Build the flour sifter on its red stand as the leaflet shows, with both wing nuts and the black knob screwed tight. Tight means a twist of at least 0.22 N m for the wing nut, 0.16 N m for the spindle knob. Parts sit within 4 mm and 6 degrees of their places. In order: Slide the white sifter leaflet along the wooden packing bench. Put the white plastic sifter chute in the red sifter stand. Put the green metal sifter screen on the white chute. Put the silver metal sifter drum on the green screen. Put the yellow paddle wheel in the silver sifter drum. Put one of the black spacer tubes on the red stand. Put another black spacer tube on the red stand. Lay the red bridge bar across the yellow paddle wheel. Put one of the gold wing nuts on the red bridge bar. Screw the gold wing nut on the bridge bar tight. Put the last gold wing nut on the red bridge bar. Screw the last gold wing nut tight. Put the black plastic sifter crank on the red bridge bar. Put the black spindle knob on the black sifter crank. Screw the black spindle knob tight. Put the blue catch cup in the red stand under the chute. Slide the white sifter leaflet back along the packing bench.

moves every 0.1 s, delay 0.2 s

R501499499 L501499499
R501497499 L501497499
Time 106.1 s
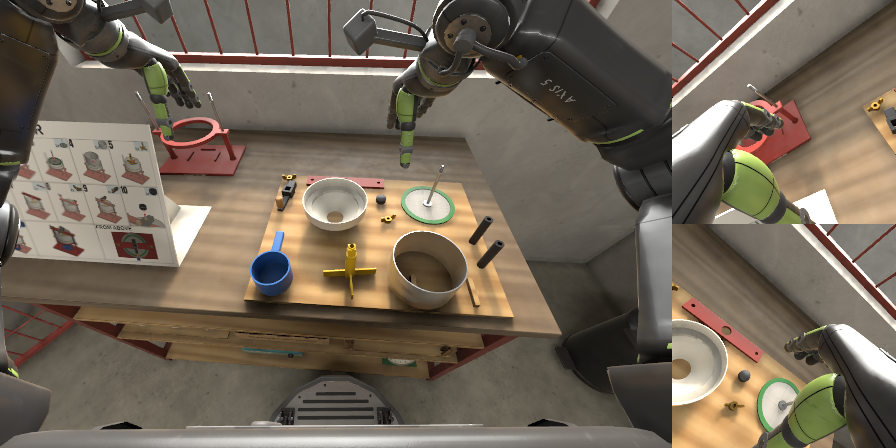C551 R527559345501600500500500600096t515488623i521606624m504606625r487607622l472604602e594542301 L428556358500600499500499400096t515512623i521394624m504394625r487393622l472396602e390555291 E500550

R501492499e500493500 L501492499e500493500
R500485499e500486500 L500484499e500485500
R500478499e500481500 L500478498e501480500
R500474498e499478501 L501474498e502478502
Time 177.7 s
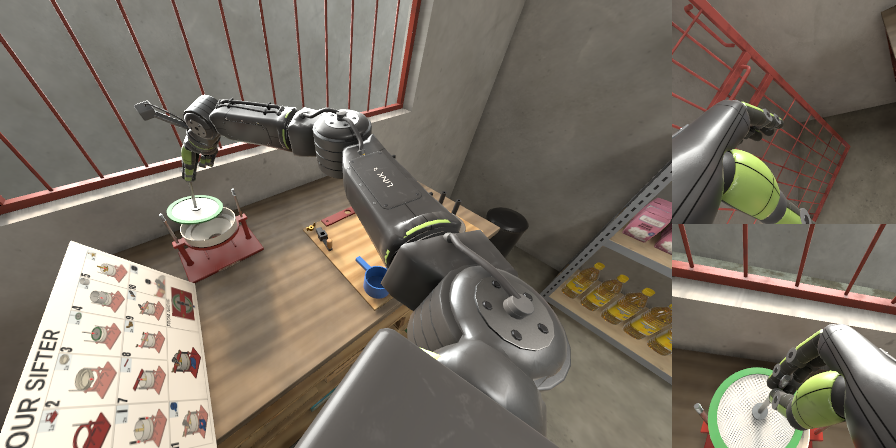C543 R403589391460590483463501593000t516542623i524554626m506547623r489543556l478542551e503546346 L376558217500600500587501451096t515512623i521394624m504394625r487393622l472396602e396554142 E449542

hold
hold
hold
hold
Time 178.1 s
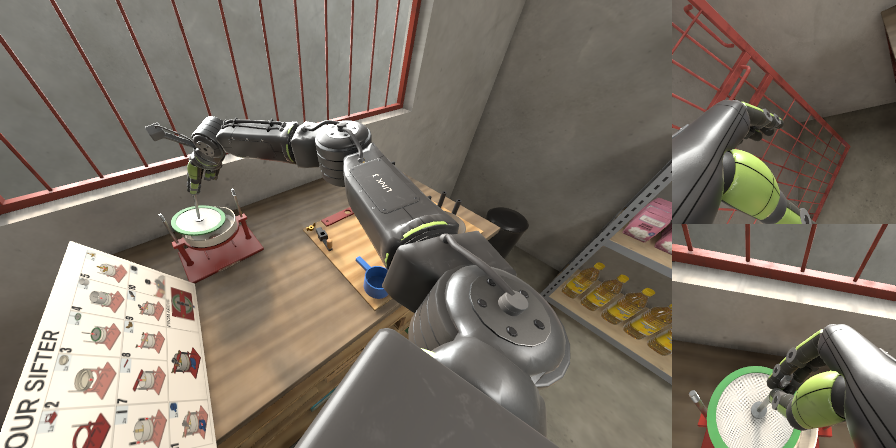C543 R403596391460590483462500593000t516542623i524554626m506547623r489543556l478542551e504549347 L376558217500600500587501451096t515512623i521394624m504394625r487393622l472396602e396554142 E449542

hold
R500498499
hold
hold
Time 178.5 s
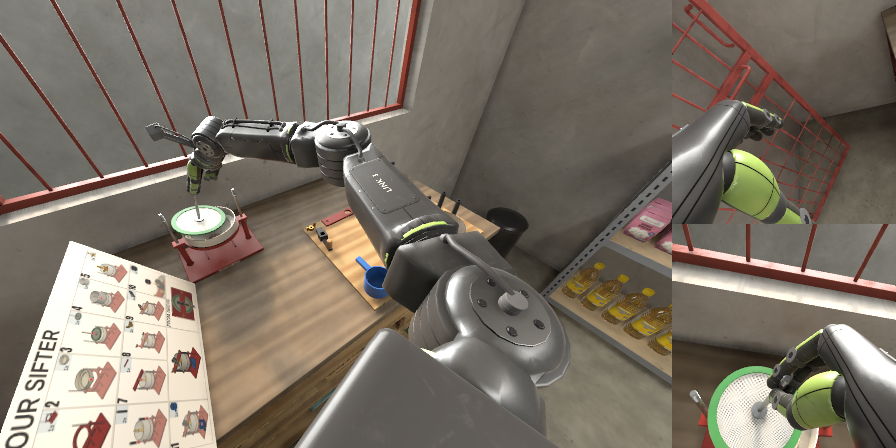C543 R403596391460590483462500592000t516542623i524554626m506547623r489543556l478542551e504549347 L376558217500600500587501451096t515512623i521394624m504394625r487393622l472396602e396554142 E449542

hold
R502499500500500499500
R502499500501500497500e493495497
R502500499502500495500
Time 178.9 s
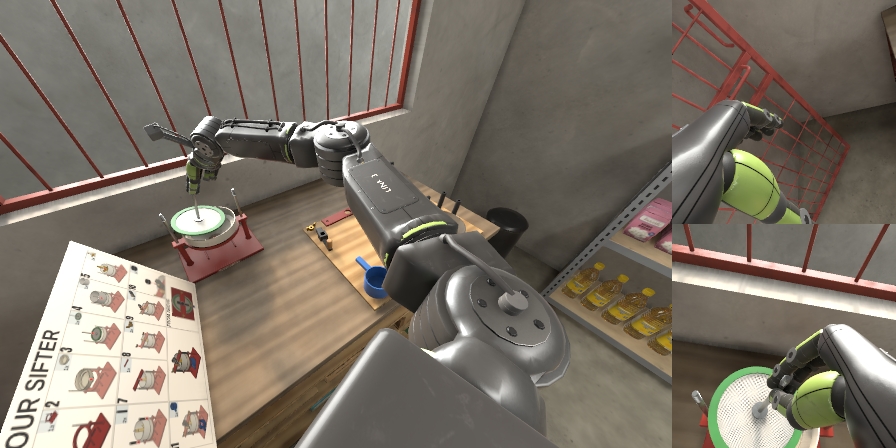C543 R403596390460590483462500592000t516542623i524554626m506547623r489543556l478542551e503549346 L376558217500600500587501451096t515512623i521394624m504394625r487393622l472396602e396554142 E449542

R502499498503500494500 L501499499
R502501498504500493500
R502500499504500493500
R502500499503499494500
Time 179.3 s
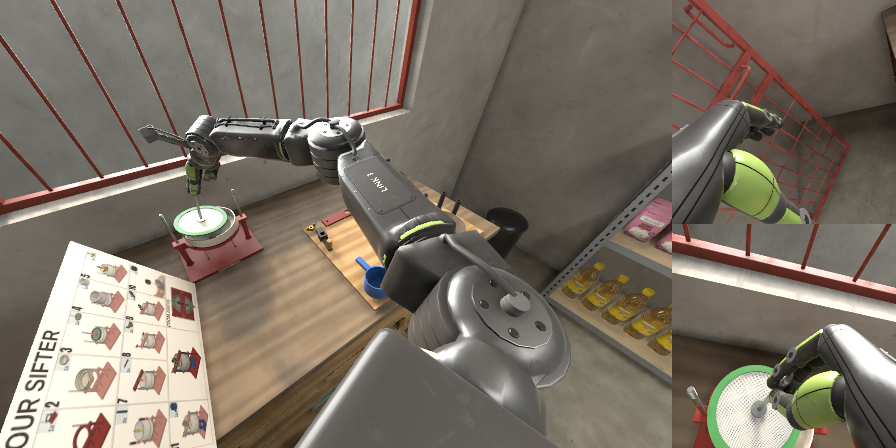C543 R403597390467593486462501593000t516542623i524554626m506547623r489543556l478542551e500547345 L376558217500600500587501451096t515512623i521394624m504394625r487393622l472396602e396554142 E449542

R501499499502499496500
hold
hold
hold
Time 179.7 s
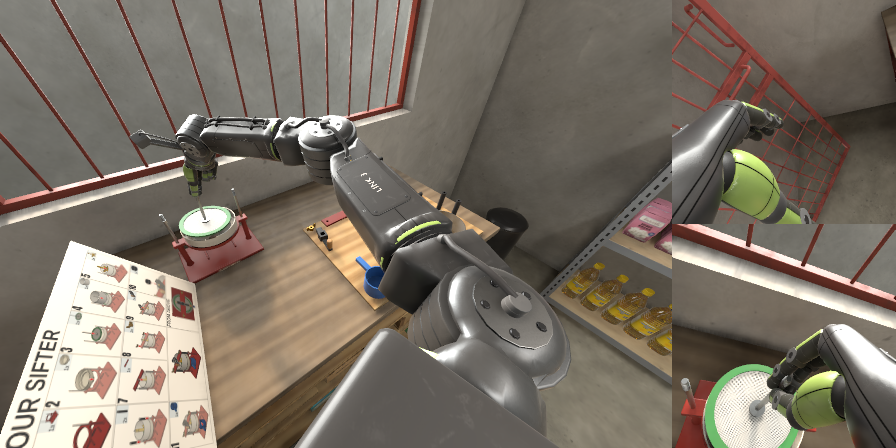C543 R403598390475596489461500592000t516542623i524554626m506547623r489543556l478542551e497546344 L376558217500600500587501451096t515512623i521394624m504394625r487393622l472396602e396554142 E449542

hold
R502499500
R503499500
hold
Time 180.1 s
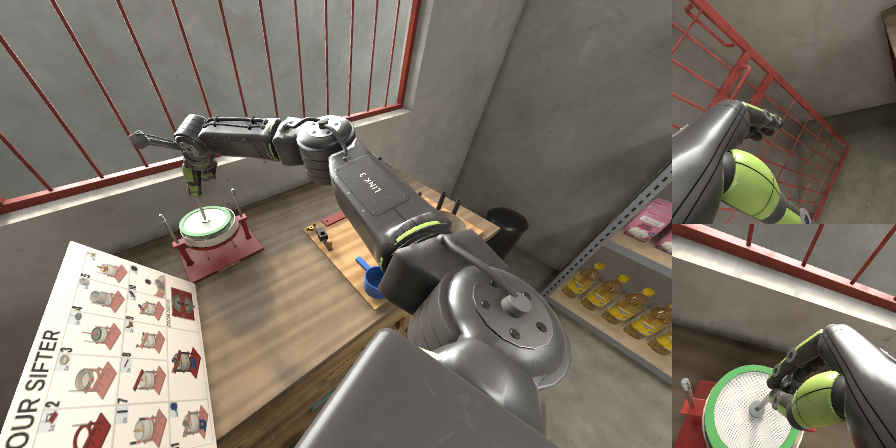C543 R403597390475596489461500592000t516542623i524554626m506547623r489543556l478542551e497546344 L376558217500600500587501451096t515512623i521394624m504394625r487393622l472396602e396554142 E449542

hold
hold
R500499499501500498500
R499502499502500497500
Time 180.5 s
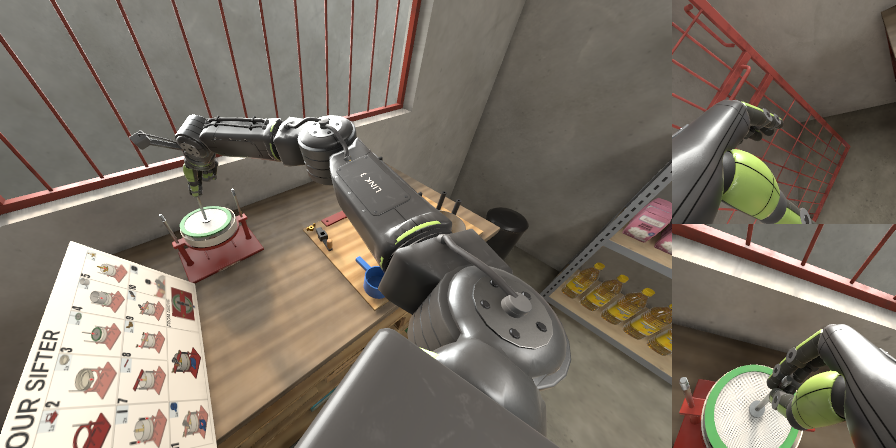C543 R404598390475596489461500592000t516542623i524554626m506547623r489543556l478542551e497546344 L376558217500600500587501451096t515512623i521394624m504394625r487393622l472396602e396554142 E449542

R500509498501500497500
R502515499
R502514500
R502509500
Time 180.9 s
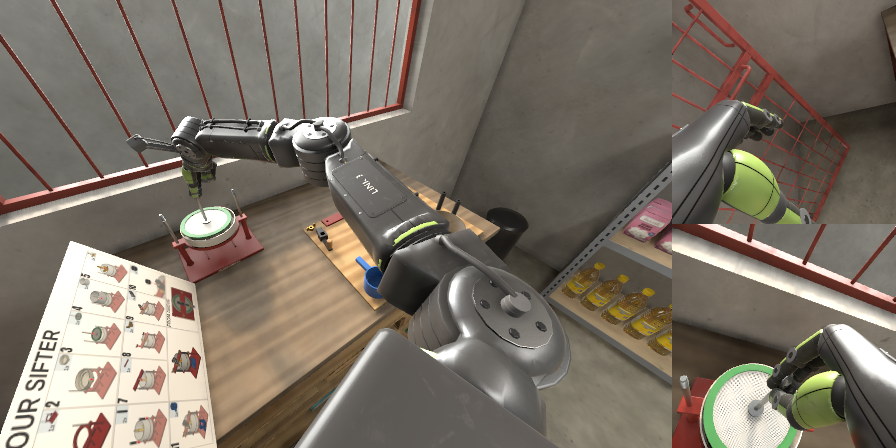C543 R403600390478597491461500592000t516542623i524554626m506547623r489543556l478542551e495547343 L376558217500600500587501451096t515512623i521394624m504394625r487393622l472396602e396554142 E449542

R501504499
R501503499
hold
hold
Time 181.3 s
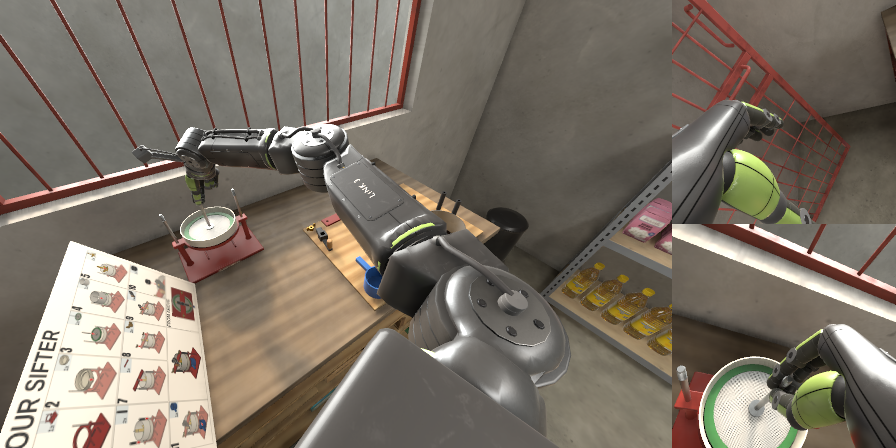C543 R403605390478597491461500592000t516542623i524554626m506547623r489543556l478542551e495550343 L376558217500600500587501451096t515512623i521394624m504394625r487393622l472396602e396554142 E449542

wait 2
R502500500
Rt499502499i499498498m500504501r500500502l500499501
Rt499493501i500506500m500512503r500499503l501499503
Rt499488502i501512501m501518503r501498508l501497506
Rt499487502i501511500m501517503r500499505l501498507
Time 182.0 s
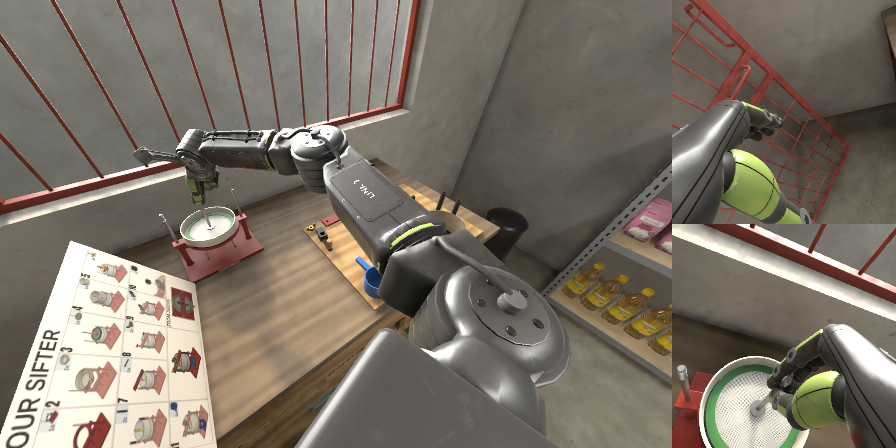C543 R403605390478597491461500592000t516541623i524554625m506548622r490542557l478541552e495550343 L376558217500600500587501451096t515512623i521394624m504394625r487393622l472396602e396554142 E449542

Ri499507500m500512501
Ri499502499m500503500r500500502
Rt500499500i499500500r500500502
R502497499m500498500r500500502
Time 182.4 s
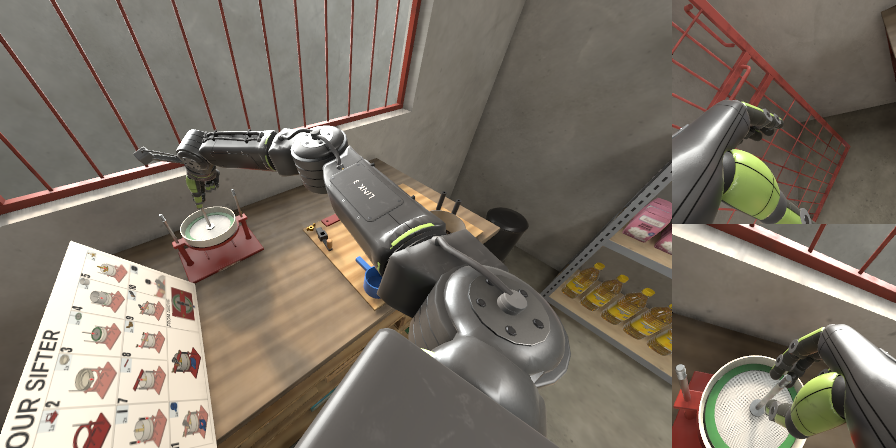C543 R403605390478597491461500592023t515529625i524566626m506567626r490541563l479539559e495550343 L376558217500600500587500451096t515512623i521394624m504394625r487393622l472396602e396554142 E449542

R502490499r500500502
R501481500
R501469500
R502464499
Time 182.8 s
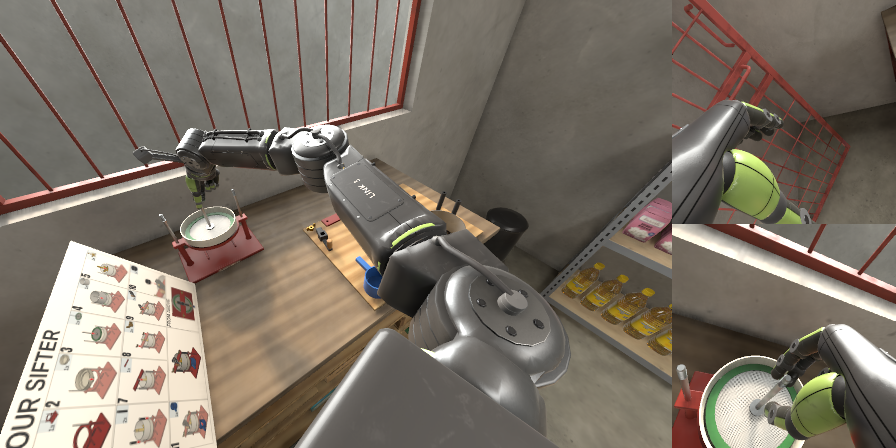C543 R403603390478597491461500592023t515528625i524566626m506565625r490541566l479539559e495548343 L376558217500600500587501451096t515512623i521394624m504394625r487393622l472396602e396554142 E449542

R502474499e498487497
hold
hold
R501499500
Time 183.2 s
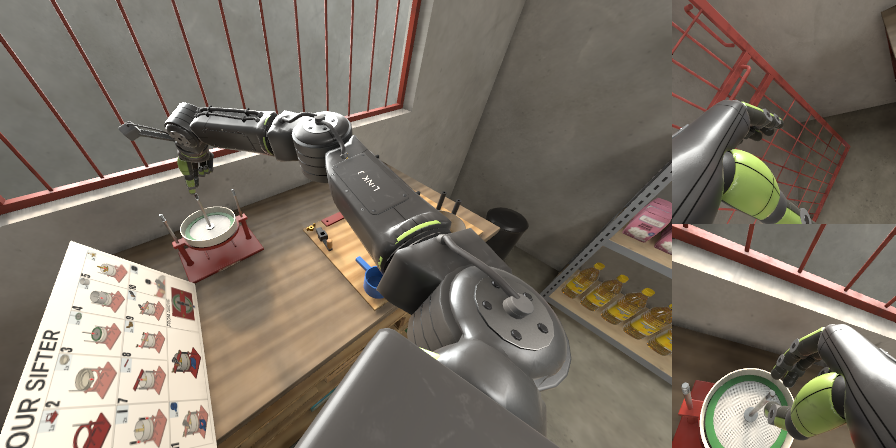C543 R403592390478597491461500592022t515528625i524566626m506565625r490541566l479539559e495543342 L376558217500600500587501451096t515512623i521394624m504394625r487393622l472396602e396554143 E449542

hold
hold
R513499504502502500500t500498500i500502500m500502500
R524500510503504499500
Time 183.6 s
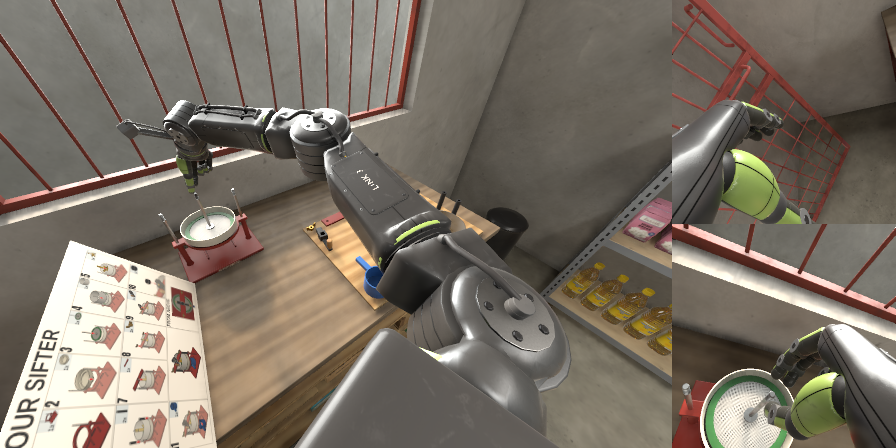C543 R403592390478597490461500592022t515528625i524566626m506565625r490541566l479539559e495543342 L376557217500600500587500451096t515512623i521394624m504394625r487393622l472396602e396554142 E449542

R536502516504506499500
R543504519505508499500
R547508520506509499500e535498511
R547512520505508498500e532498508
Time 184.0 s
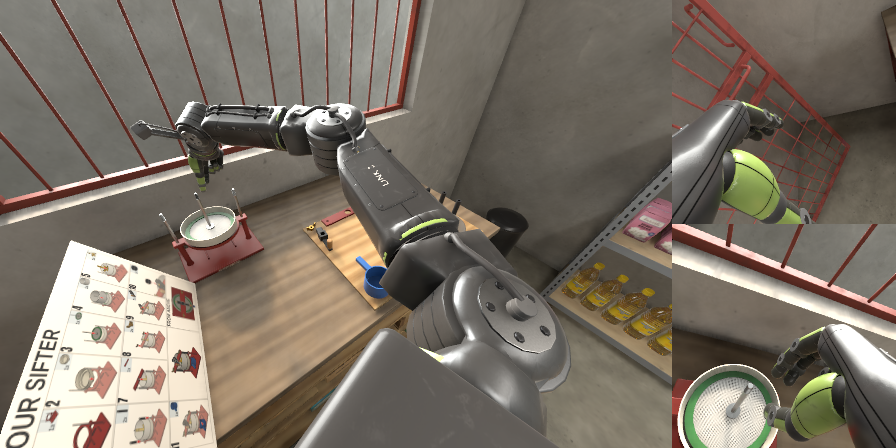C543 R412592394479598496466497594026t515526625i524567626m506567625r490541566l479539559e503542346 L376558217500600500587501451096t515512623i521394624m504394625r487393622l472396602e396554143 E449542

R544514519505507498500
R541514518505507498500
R541514518504508498500
R542515519504508497500
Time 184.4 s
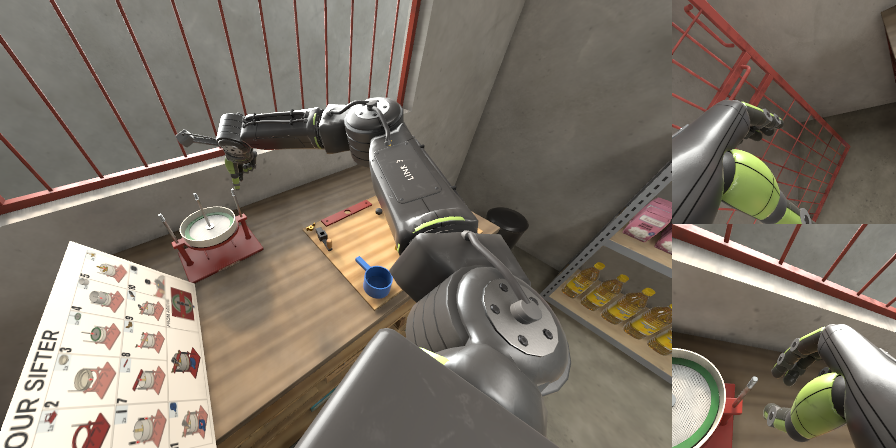C543 R433598404482598508479489597026t515526625i524567626m506567625r490541566l479539559e521542350 L376557217500600500587500451096t515512623i521394624m504394625r487393622l472396602e395554142 E449542

R541515518504507497500e521505502
R539514517504507497500e519505501
R538512517504507497500e516505501
R538513516504507497500e517506500
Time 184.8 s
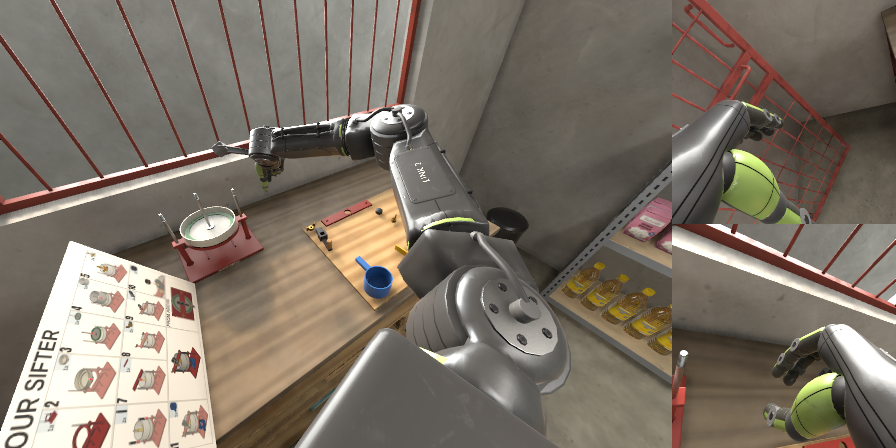C543 R451605412487598515489483598026t515526625i524567626m506567625r490541566l479539559e530545351 L376558217500600500587501451096t515512623i521394624m504394625r487393622l472396602e395554142 E449542

R538513516505507498500e516506500
R537513516505507498500
R538513517504507497500
R538514517504507497500
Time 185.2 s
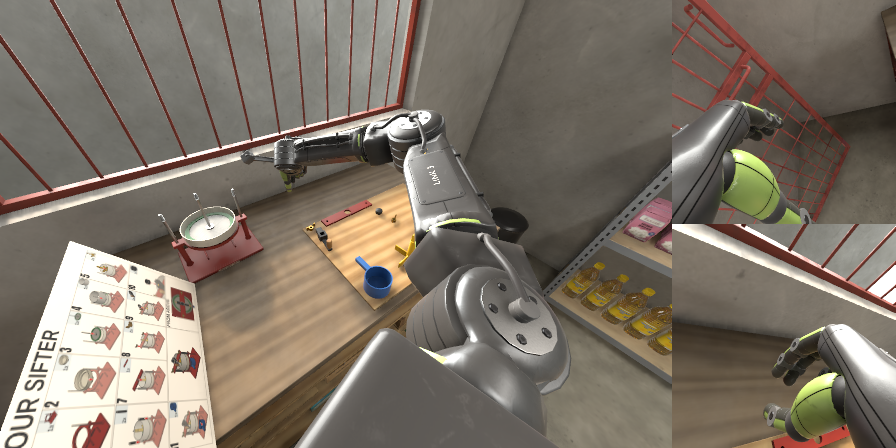C543 R467611420493597523499477597026t515526625i524567626m506567625r490541566l479539559e538547351 L376557217500600500587500451096t515512623i521394624m504394625r487393622l472396602e395554143 E449542

R537513517504507498500
R537513517504506498500
R538513517504506497500
R536512516504507497500
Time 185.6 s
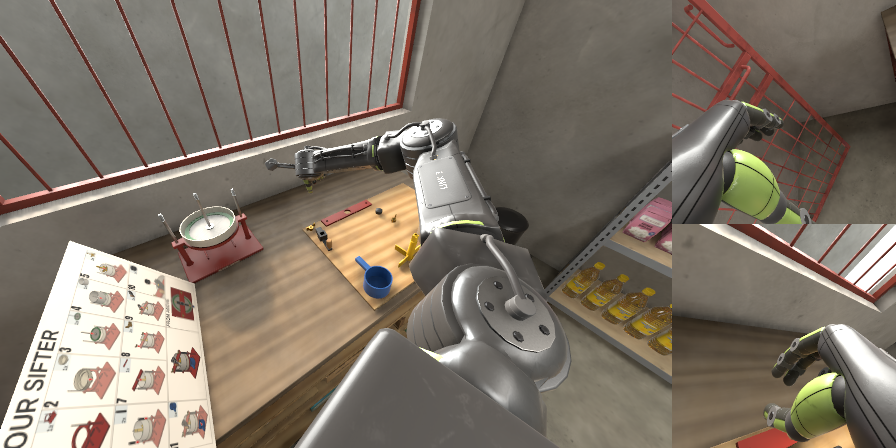C543 R481616427498596528507472596026t515526625i524567626m506567625r490541566l479539559e542550351 L376557217500600500587501451096t515512623i521394624m504394625r487393622l472396602e395554143 E449542

R529510512504506498500
R521507508503504499500
R511503504
R504500501
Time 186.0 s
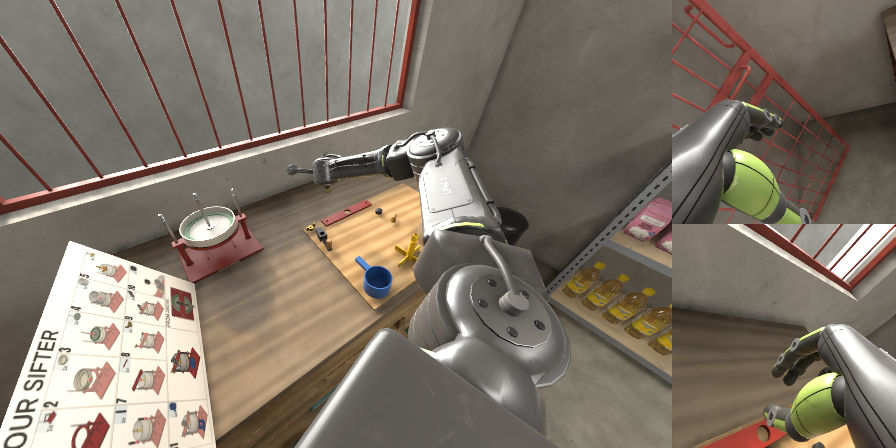C543 R498622434505594534515466593026t515526625i524567626m506567626r490541566l479539559e546554350 L376557217499600500587501451096t515512623i521394624m504394625r487393622l472396602e395554142 E449542

hold
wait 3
R499498498
hold
hold
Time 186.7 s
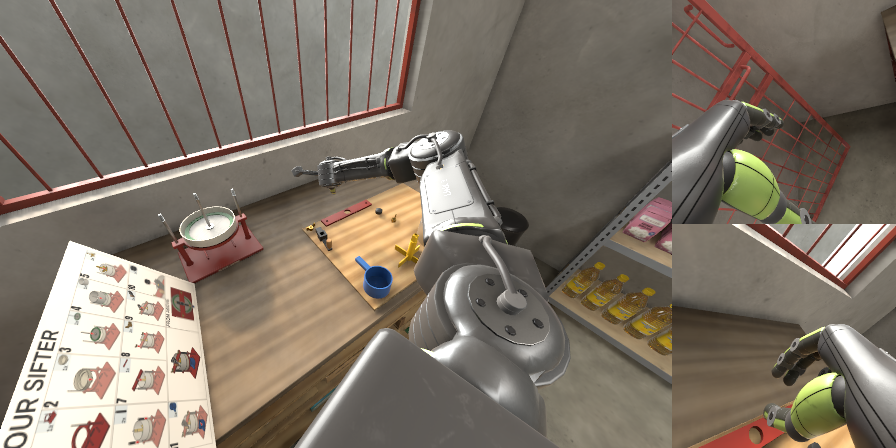C543 R499623435505594534516465592026t515526625i524567626m506567625r490541566l479539559e546555350 L376557217500600500587501451096t515512623i521394624m504394625r487393622l472396602e395554143 E449542

hold
B500502497
B500506487
B500511472
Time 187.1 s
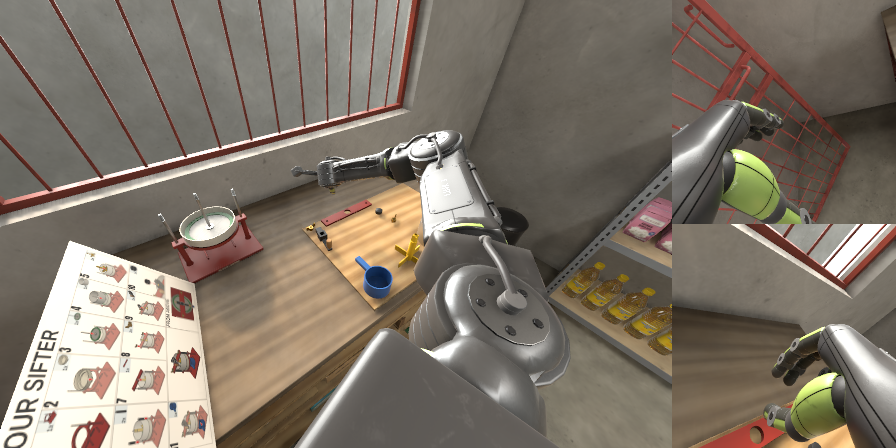C543 R499623435505594534516466593026t515526625i524567626m506567626r490541566l479539559e546555350 L376557217499600500587501451096t515512623i521394624m504394625r487393622l472396602e395554142 E449542

B500517458
B501523446
B501527437
B501528431
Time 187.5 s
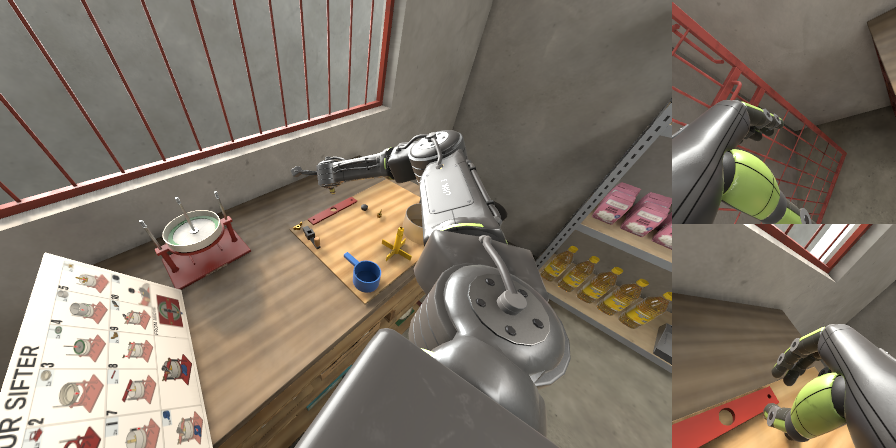C543 R499623435505594534516466593026t515526625i524567626m506567625r490541566l479539559e544554351 L376557217499600500587501451096t515512623i521394624m504394625r487393622l472396602e397554140 E449542

B502530427
B502530426
B501529430
B501526435
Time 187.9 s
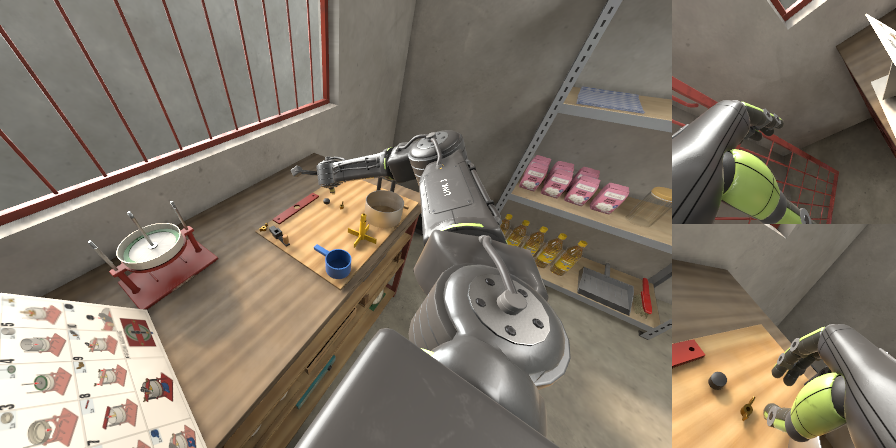C543 R499623435505594534516465592026t515526625i524567626m506567625r490541566l479539559e544555353 L376557217500600500587501451096t515512623i521394624m504394625r487393622l472396602e398554141 E449542

B501522445
B501518456
B500513470
B500507484
